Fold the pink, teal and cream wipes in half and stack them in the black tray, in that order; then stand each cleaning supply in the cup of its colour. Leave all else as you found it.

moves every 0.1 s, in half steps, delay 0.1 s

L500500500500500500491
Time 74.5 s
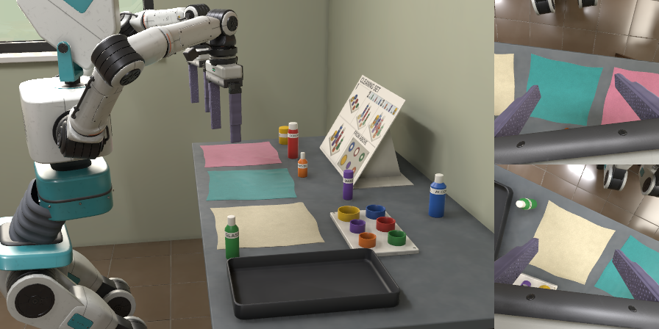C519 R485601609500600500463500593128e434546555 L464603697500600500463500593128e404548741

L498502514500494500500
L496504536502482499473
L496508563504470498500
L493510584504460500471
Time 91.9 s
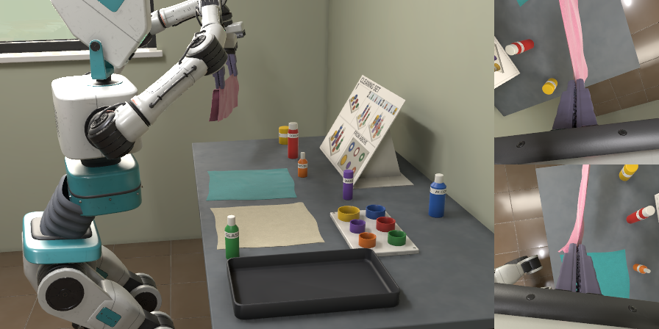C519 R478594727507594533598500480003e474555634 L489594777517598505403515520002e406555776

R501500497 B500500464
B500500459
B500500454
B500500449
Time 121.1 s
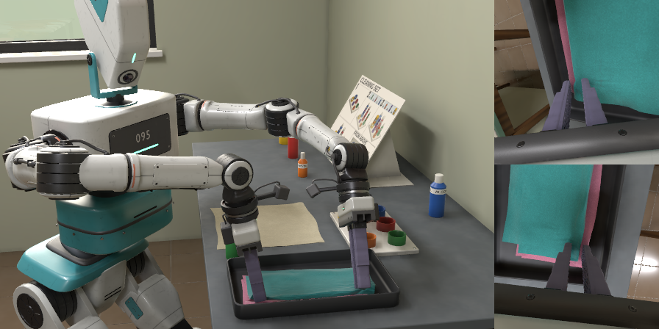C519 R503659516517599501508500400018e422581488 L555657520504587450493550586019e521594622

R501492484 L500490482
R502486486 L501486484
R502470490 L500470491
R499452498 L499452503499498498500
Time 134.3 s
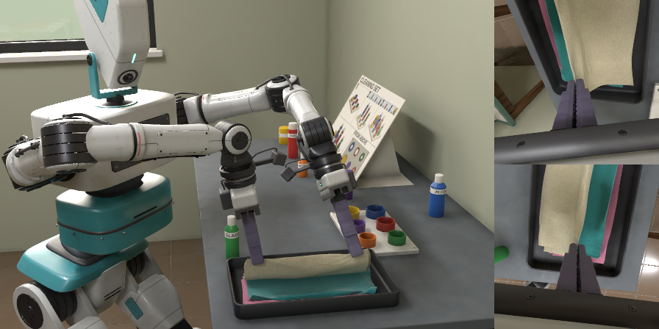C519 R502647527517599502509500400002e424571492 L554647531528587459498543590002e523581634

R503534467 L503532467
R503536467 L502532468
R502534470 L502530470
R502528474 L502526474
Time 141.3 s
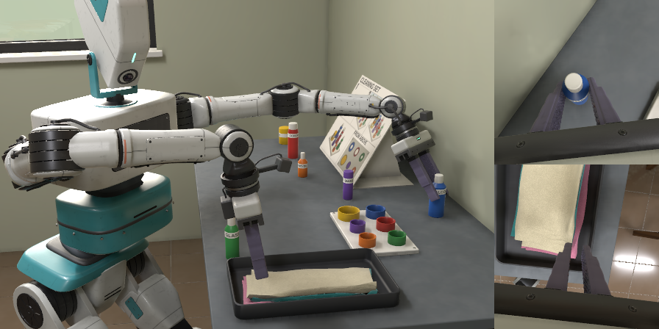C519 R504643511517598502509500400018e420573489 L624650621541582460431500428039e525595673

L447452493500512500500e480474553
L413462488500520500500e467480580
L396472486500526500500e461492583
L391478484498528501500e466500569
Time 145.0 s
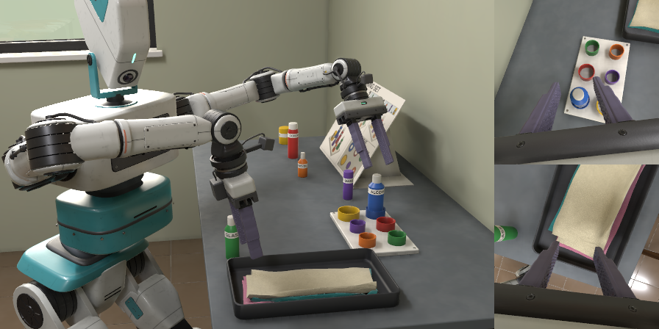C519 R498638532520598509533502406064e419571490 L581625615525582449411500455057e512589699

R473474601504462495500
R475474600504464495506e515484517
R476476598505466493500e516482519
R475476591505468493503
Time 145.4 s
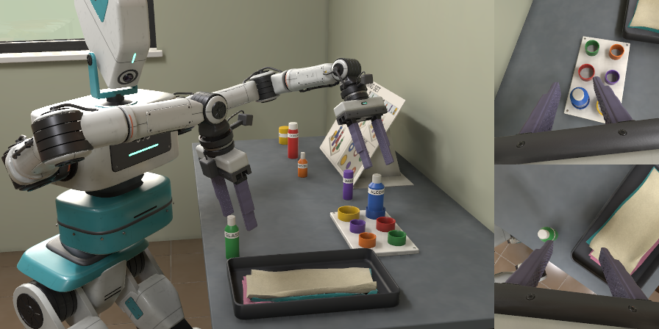C519 R493632554521596517559501419079e422567493 L581625614525582449411500455057e512589699

R481482573504474494500
R487488549503482496500
R493494526502490499500
R497498508
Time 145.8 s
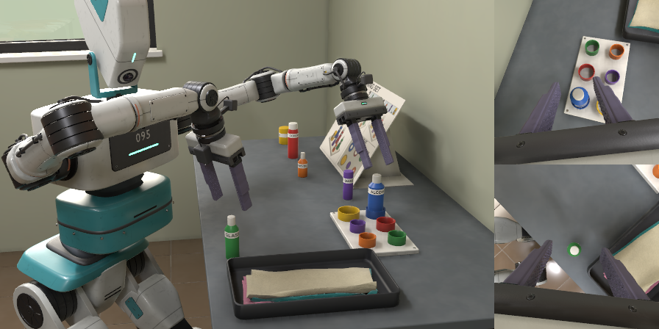C519 R489629568521595522572500431082e425565496 L581625615525582449411500455057e512589699

hold
hold
R500520500500494500500
R500542500500490500500
R502560499500490500500
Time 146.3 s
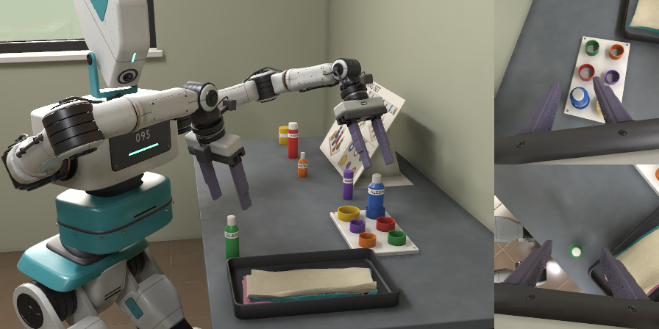C519 R489630569521595523574500432082e426566496 L581625615526582449411500455057e512589699

R499570498500490500482
R500570500
R500562500500498500468
R500548500
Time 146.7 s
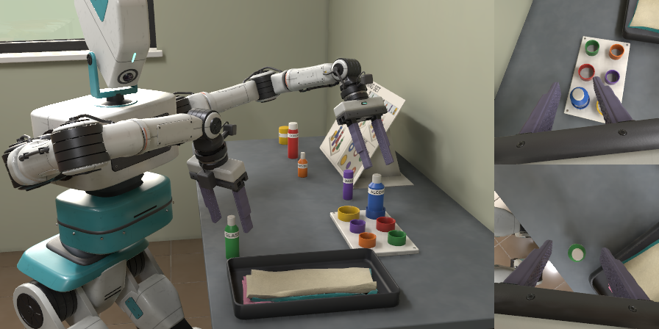C519 R489645569519595524578500437082e429573494 L581625615526582449411500455057e512589699

R500534500
R500518500
hold
hold
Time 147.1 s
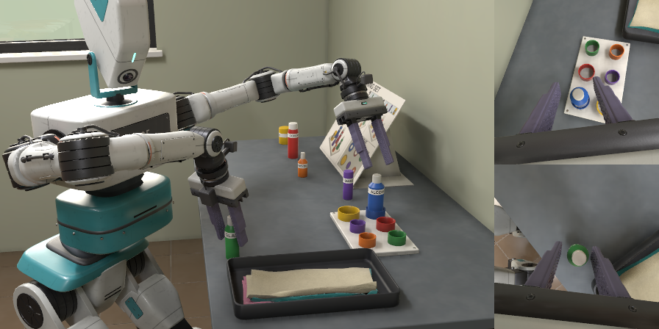C519 R489653569519595524578500438050e430577494 L581625615526582449411500455057e512589699

R499500498499500498477
hold
hold
hold
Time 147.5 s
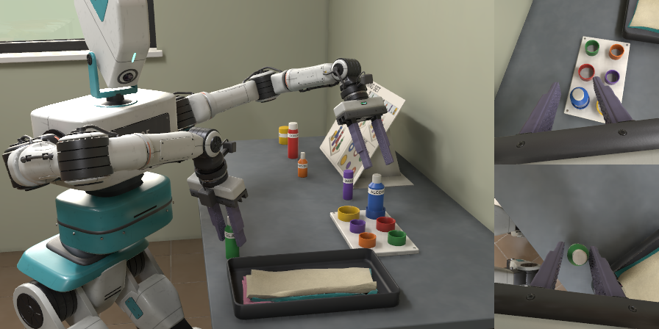C519 R489653569520595524578500438033e430577494 L581625615525582449411500455057e512589699

hold
hold
R500474500500500500496e494484501
R503450492500502500500e487474500
R507444465501510502500e472476489
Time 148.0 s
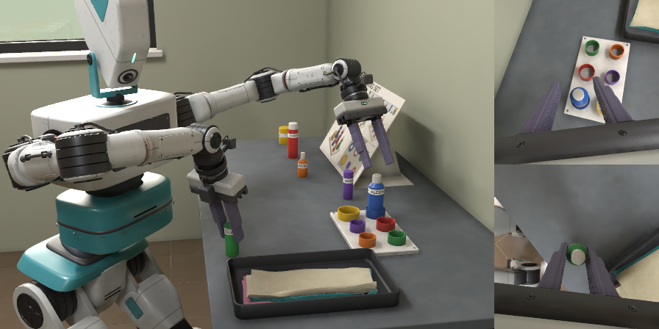C519 R489649568520595524578499437031e429576494 L581625614525582449411500455057e512589699

R513448433501520502500
R519464410500526500500
R522484397500530500500
R522492393500532500500
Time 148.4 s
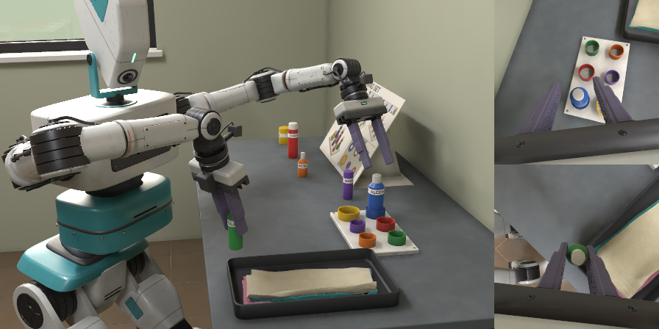C519 R492640552523595521567500426031e421572490 L581625615525582449411500455057e512589699

R522492393499532498500
R522490393497532499500
R522488393498532501500
R522486394500532500500e478500491
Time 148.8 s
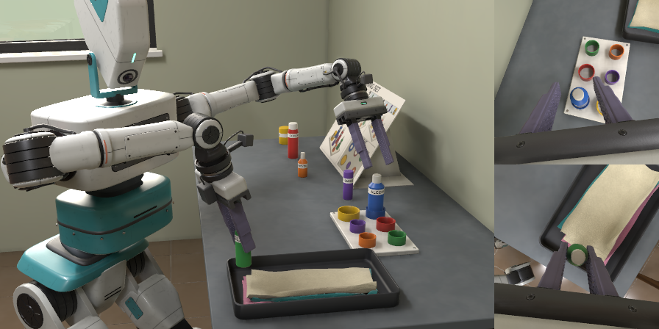C519 R496638528527595515547500412031e412574484 L581625615526582449411500455057e512589699

R522486393500532500500e481496494
R522482393497532499500
R522482394497530499500
R522484397500530500500
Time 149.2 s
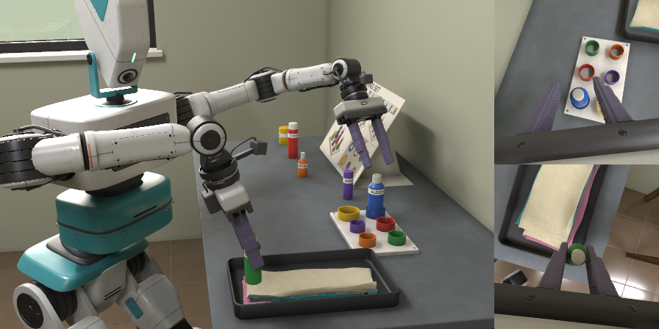C519 R501634504530595508524500403031e408574483 L581625615526582449411500455057e512589699

R519484405500528500500
R516486425497522499500
R511490447497516499500
R506496472
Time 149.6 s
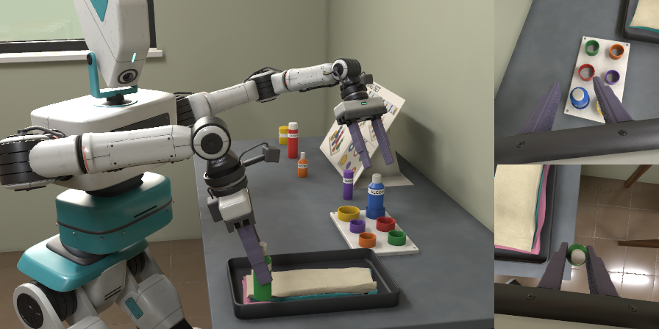C519 R505631485531595502505501400031e409575483 L581625615526582449411500455057e512589699

R501498493500504500500
hold
hold
R500500500
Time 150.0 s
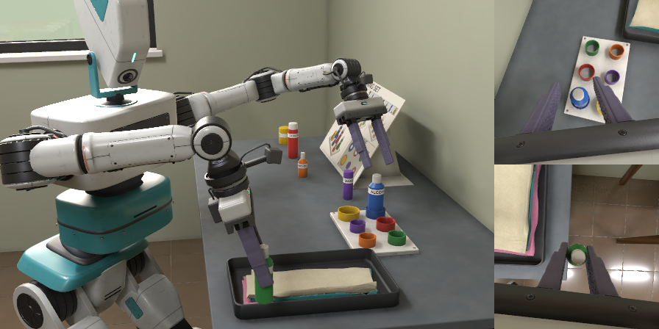C519 R505631483531595501502500400031e410575483 L581625615525582449411500455057e512589699

hold
B500500503
B500500513
B500500526
R502498504 L500500504 B500500539
R504498503498498501500 B500500550
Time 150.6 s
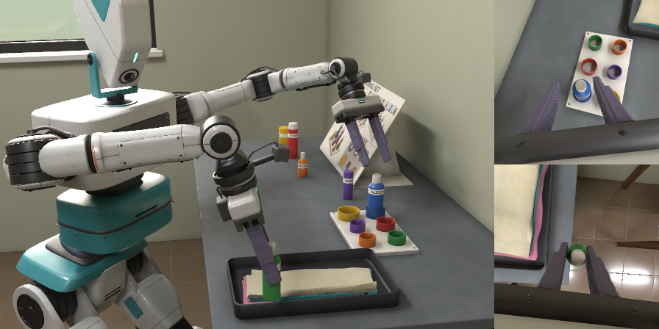C519 R510631487531595503506501400031e415575484 L581625621528582450412500452057e508589704

B500500559
R501500502 L501500502 B500500566
B500500571
L498500501 B500500573
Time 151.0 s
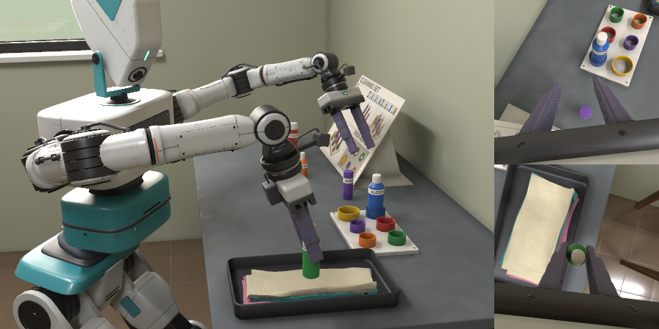C519 R531631508529595508525500403031e438575488 L576625653536582456422500437057e490589720

L498500501 B500500572
B500500568
B500500562
B500500555
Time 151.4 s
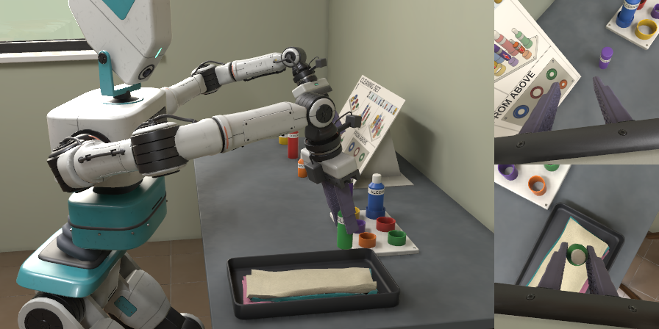C519 R550631538527595514545500411031e464575498 L562625689545582465438500421057e463589736

B500500545
R499500498502500499500 L501500497500500500500 B500500533
B500500520
L503500496 B502500509
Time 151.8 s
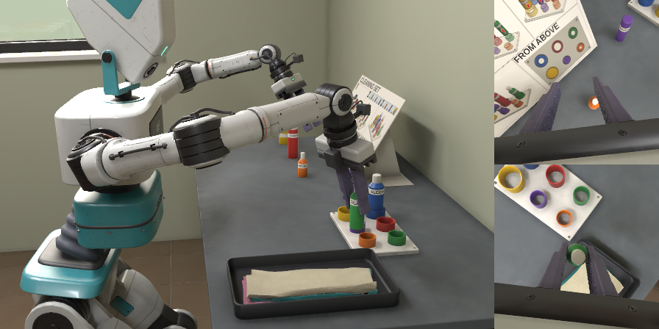C519 R559631559525595518558500418031e479575507 L549625711550582471450500413057e444589743

R499500498 B511500508
R501500497 B526500516
B540501525
R504504503 B545501529
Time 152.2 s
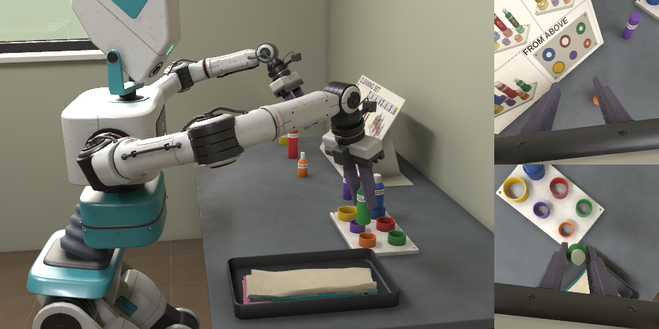C519 R566630565525595519561500421031e488575509 L551624716551582473453500411057e445589744

L501502502 B540501527
B527501519
R496496497 B511500507
L496496497
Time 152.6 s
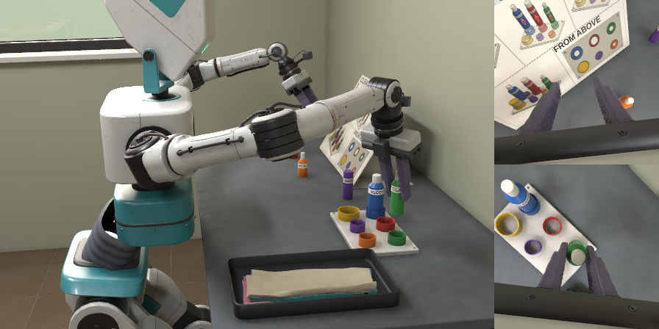C519 R587631579522595521567501426031e513575517 L560625728552582477460500408057e452589748

L498496496
hold
hold
hold
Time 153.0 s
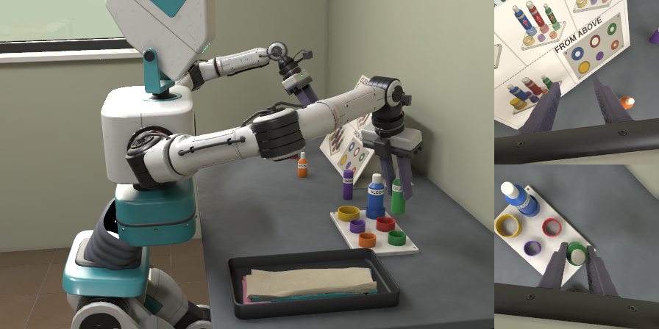C519 R586631578523595521567500426031e513575516 L560625728552582477460500408057e452589748

R500504500
R500524500
R500546500500502500500
R500552500
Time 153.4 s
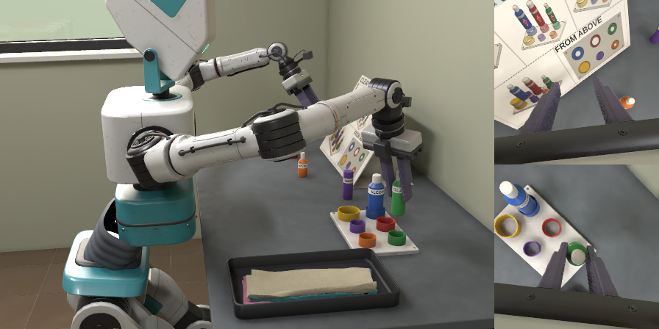C519 R586633578523595521567500426031e513576516 L560625728553582477460500408057e452589748

R502548499
R500540500
R500534500
R499532498
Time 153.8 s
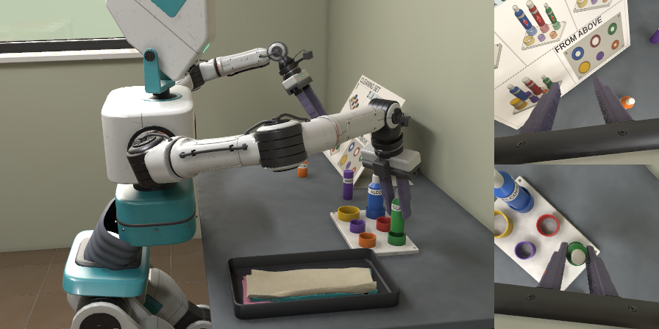C519 R586643578523595521566500425031e514580515 L560625728552582477460500408057e452589748

R500532500
R500520500
hold
hold
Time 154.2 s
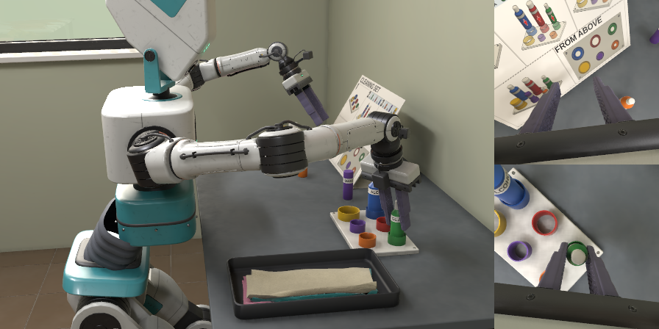C519 R586650578523595521566500425031e514583515 L560625728552582477460500408057e452589748

hold
hold
R500498500500500500517
hold
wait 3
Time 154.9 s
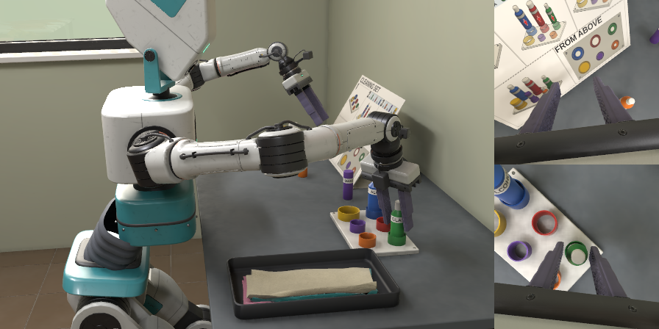C519 R586650578523595521566500425048e514583514 L560625728552582477460500408057e452589748

hold
R500488500
R500468500
R498446501
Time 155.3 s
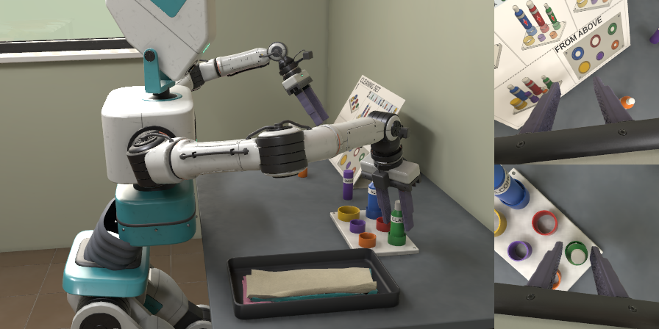C519 R586649578523595521566500425048e514582515 L560625728552582477460500408057e452589748

R498430501
R490424494498500501500 L496500505500502500504
R475428481495500503500e484462495 L488498513500508500500
R451446466492498506500e477468480 L477498525500514500513
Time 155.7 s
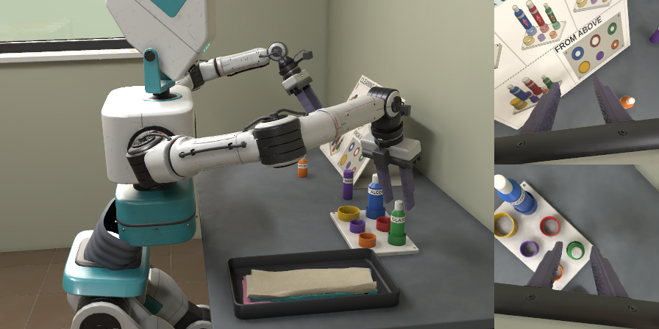C519 R585634578523595520566500425048e513577515 L559625728552582477460500408057e452589748

R431468452489496510500e468482463 L467498537501518502500
R419482442488494513500e463492454 L462496544501522502515
R415488438488494513500e460494453 L462494544500524500500
R414488441489496514500e459496456 L460496545500524500505
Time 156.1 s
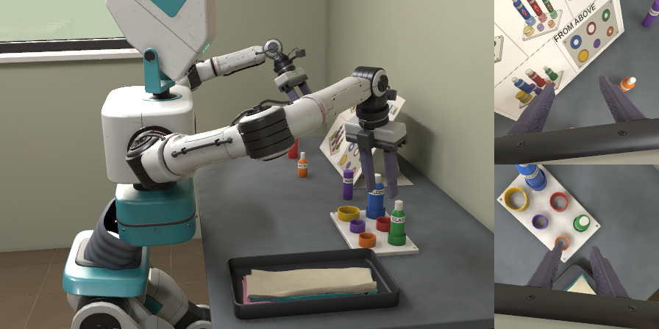C519 R571625568517598514568499427048e506572508 L553624735548582470448500415077e449590749

R412488442488496515500e459498460 L460498545500524500500
R414488441487494514500e460500462 L462498544500522500500
R417490443488494513500 L464498543500522500500
R430492450490496512500 L469498536500520500504
